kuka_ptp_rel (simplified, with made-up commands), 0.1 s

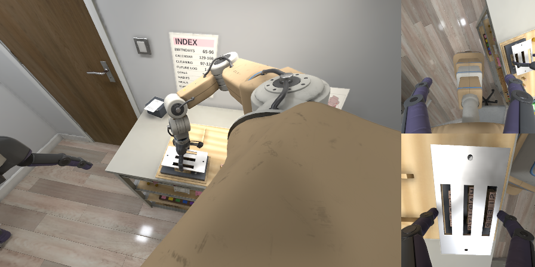R joints 68 54 -100 107 -67 -21 31, 300 -345 81, 0 -1 -100, -33 94 -1, 105, tips 0 -62 147, 0 60 147. L joints 132 -12 -108 80 -70 45 -87, 347 -1 409, 0 0 -100, 0 -100 0, 126, tips 0 75 146, 0 -74 147. Torso joints 651. Base. Head -60 50. Camera 54 -70 696, 32 -56 -77, -87 -50 0

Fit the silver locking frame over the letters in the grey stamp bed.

R: PTP_REL {A1 -0.20, A2 -0.21, A3 -0.04, A4 0.16, A5 0.05, A6 -0.28, A7 0.32}
R: GRIP(90.1)
